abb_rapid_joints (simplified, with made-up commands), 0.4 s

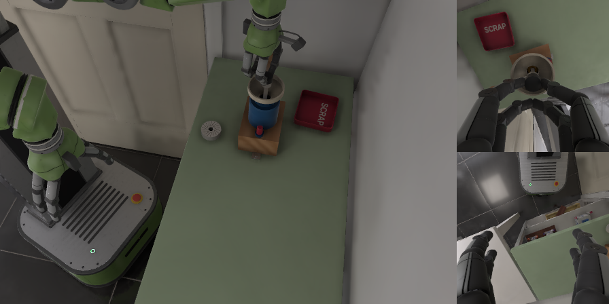R joints -17 -49 95 73 105 164 32, 374 -108 236, 0 0 -100, 0 100 0, 126, tips 18 -74 147, 18 74 147, -18 74 147, -18 -74 147. L joints 18 0 86 20 130 135 -156, 534 343 232, 0 -1 -100, 4 -100 1, 20, tips 18 17 145, 18 -18 146, -18 -5 140, -18 5 140. Torso joints 740. Base. Camera 824 -256 918, -29 45 -84, 85 53 0
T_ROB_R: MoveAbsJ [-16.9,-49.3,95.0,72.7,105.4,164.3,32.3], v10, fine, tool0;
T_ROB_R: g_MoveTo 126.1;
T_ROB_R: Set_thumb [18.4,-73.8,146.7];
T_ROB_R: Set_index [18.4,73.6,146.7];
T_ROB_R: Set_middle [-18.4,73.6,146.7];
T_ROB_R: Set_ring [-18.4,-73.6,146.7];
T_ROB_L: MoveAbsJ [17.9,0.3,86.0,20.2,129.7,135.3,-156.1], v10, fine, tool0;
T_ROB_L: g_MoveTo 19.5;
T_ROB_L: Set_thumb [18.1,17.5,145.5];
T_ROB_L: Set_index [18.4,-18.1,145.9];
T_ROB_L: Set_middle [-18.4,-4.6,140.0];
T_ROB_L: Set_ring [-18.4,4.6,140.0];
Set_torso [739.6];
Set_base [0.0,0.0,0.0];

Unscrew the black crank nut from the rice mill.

T_ROB_R: MoveAbsJ [-16.9,-49.4,94.9,72.9,105.4,164.3,32.3], v10, fine, tool0;
T_ROB_L: MoveAbsJ [17.9,0.2,86.7,20.1,129.4,135.8,-156.3], v10, fine, tool0;
T_ROB_L: g_MoveTo 4.5;
T_ROB_L: Set_thumb [18.9,-20.0,121.7];
T_ROB_L: Set_index [18.4,32.8,107.2];
T_ROB_L: Set_middle [-18.4,30.1,113.2];
T_ROB_L: Set_ring [-18.4,-30.1,113.2];
Set_base [-0.1,-0.1,0.0];
